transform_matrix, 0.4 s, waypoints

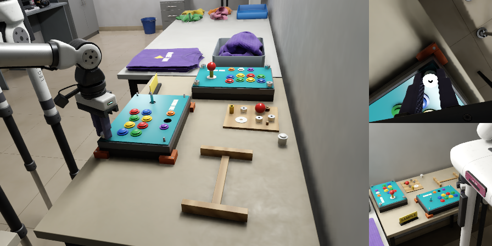R 543 -42 69, 0 -1 -100, -97 24 0, 21. Base. Camera 1004 -554 480, -33 78 -52, 93 35 -7
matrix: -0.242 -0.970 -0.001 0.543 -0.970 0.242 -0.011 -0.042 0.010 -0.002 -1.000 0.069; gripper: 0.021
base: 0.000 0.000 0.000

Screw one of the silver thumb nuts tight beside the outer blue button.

matrix: -0.187 -0.982 0.000 0.543 -0.982 0.187 -0.011 -0.042 0.010 -0.002 -1.000 0.069; gripper: 0.036
